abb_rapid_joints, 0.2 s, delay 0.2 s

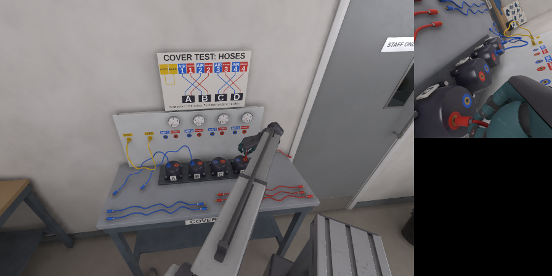R joints 92 88 317 42 -94 -132, 149 -790 980, 21 -33 -92, 84 54 0, 11, tips 21 39 122, 21 57 121, 4 74 123, -13 74 120, -27 76 107. Torso joints 699. Base. Head -64 35. Camera -10 89 1696, 35 -74 -58, -90 -43 0
MoveAbsJ [91.9,88.1,316.9,41.9,-93.6,-131.9], vmax, fine, tool0;
g_MoveTo 10.9;
Set_thumb [21.3,39.2,121.8];
Set_index [21.3,56.5,121.5];
Set_middle [4.2,73.6,123.0];
Set_ring [-12.8,74.2,119.6];
Set_little [-27.3,76.2,107.4];
Set_torso [698.8];
Set_base [0.0,0.0,0.0];
Set_head [-64.3,35.2];

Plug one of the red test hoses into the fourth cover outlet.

MoveAbsJ [91.8,87.3,314.5,41.8,-92.9,-132.4], vmax, fine, tool0;
g_MoveTo 0.0;
Set_thumb [21.9,44.8,119.8];
Set_index [20.8,50.0,119.5];
Set_middle [4.3,73.3,122.9];
Set_ring [-12.8,74.1,119.6];
Set_little [-27.0,75.7,107.7];
